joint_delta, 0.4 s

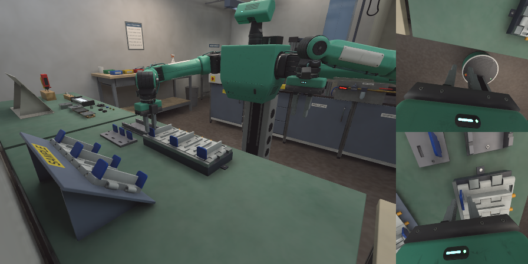R joints 80 30 -80 82 -99 93 -39, 673 -153 90, 0 0 -100, -100 0 0, 26. L joints 94 80 -80 128 -81 100 50, 418 379 209, 0 -1 -100, 1 -100 1, 26. Torso joints 599. Base. Camera 1155 556 409, -69 -61 -38, -66 75 0

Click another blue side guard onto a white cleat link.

R507501503503504507502499 L500502500502500500500500 B500500500
